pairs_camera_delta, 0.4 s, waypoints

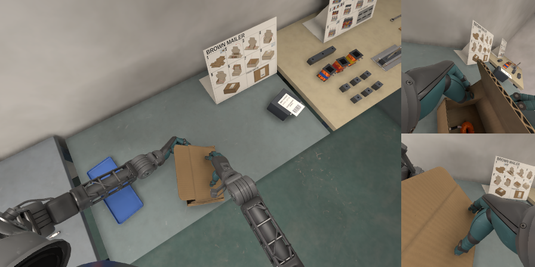R 38 152 809, -32 38 87, -12 -93 36, 96, tips 15 -10 123, 21 104 125, 4 104 125, -13 105 122. L -45 64 869, 89 19 42, 2 89 -45, 2, tips 15 -35 125, 21 -51 126, 4 -52 125, -12 -51 122. Base. Head 26 69. Camera 1737, 0 -36 -93

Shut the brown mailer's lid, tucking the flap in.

R: position x=+0 y=+0 z=+0 thumb thumb_x=+0 thumb_y=+0 thumb_z=+0 index index_x=+0 index_y=-1 index_z=+0 middle middle_x=+0 middle_y=+0 middle_z=+0 ring ring_x=+0 ring_y=+0 ring_z=+0 | L: position x=+1 y=+1 z=+0 rotation rx=-0.1 ry=+0.1 rz=+0.0 grip=+67 thumb thumb_x=+0 thumb_y=+34 thumb_z=+0 index index_x=+0 index_y=-43 index_z=-1 middle middle_x=+0 middle_y=-35 middle_z=+1 ring ring_x=+0 ring_y=-36 ring_z=+1 | base forward=+0 left=+0 turn_left=+0.0
